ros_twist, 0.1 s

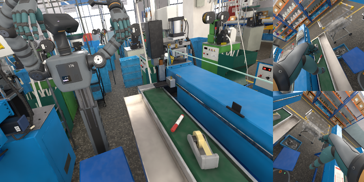R 383 20 1425, 0 0 -100, 100 0 0, 96, tips 15 -12 123, 21 106 124, 4 106 125, -13 107 122, -28 104 102. L 304 318 1360, 0 -4 -100, -100 -10 0, 62, tips 15 -8 124, 21 -85 126, 4 -85 125, -12 -85 122, -28 -92 108. Camera 1048 257 1420, -90 13 -42, 20 97 -14

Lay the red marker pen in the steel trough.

right_twist: {linear: {x: -0.005, y: 0.002, z: 0.007}, angular: {x: 0.00, y: 0.00, z: 0.00}}
right_gripper: {position: 0.096}
right_thumb: {thumb_x: 0.000, thumb_y: 0.000, thumb_z: 0.000}
right_index: {index_x: 0.000, index_y: 0.000, index_z: 0.000}
right_middle: {middle_x: 0.000, middle_y: 0.000, middle_z: 0.000}
right_ring: {ring_x: 0.000, ring_y: 0.000, ring_z: 0.000}
right_little: {little_x: 0.000, little_y: 0.000, little_z: 0.000}
left_twist: {linear: {x: 0.109, y: 0.117, z: -0.209}, angular: {x: -0.10, y: -0.01, z: 0.20}}
left_gripper: {position: 0.042}
left_thumb: {thumb_x: 0.000, thumb_y: -0.015, thumb_z: 0.000}
left_index: {index_x: 0.000, index_y: 0.043, index_z: 0.000}
left_middle: {middle_x: 0.000, middle_y: 0.041, middle_z: 0.000}
left_ring: {ring_x: 0.000, ring_y: 0.031, ring_z: 0.000}
left_little: {little_x: -0.005, little_y: 0.049, little_z: -0.006}
